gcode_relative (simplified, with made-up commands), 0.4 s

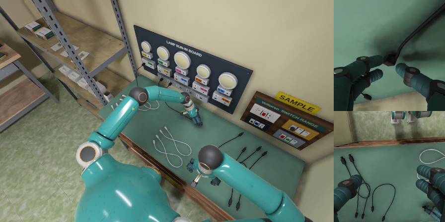R 284 -179 283, 0 0 -100, 0 100 0, 80, tips 0 -49 146, 12 47 146, -12 47 146. L 638 26 31, 13 -46 -88, 82 55 -17, 17, tips 0 18 145, 12 -16 146, -12 -17 146. Base. Camera 96 -203 1024, 40 38 -83, 61 -79 -7

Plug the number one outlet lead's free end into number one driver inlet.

T1 G91 G1 X0.0 Y0.0 Z0.0 A0.0 B0.0 C0.0 S80.0
T2 G91 G1 X0.2 Y-1.4 Z-3.9 A0.0 B0.0 C0.0 S7.5
T2 M100 (thumb) 0.0 -3.4 0.8
T2 M100 (index) 0.0 3.2 1.0
T2 M100 (middle) 0.0 4.0 1.0
